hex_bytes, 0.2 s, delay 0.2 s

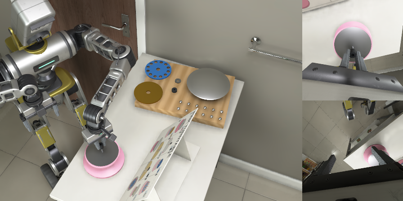R -434 1075 786, 0 100 0, 79 0 62, 110. L -215 1182 740, 0 100 0, -80 0 -61, 18. Base. Camera 1307, -1 77 64, 100 1 0

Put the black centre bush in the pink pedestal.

8008008008008008000008027FF808800800800EB0800800800
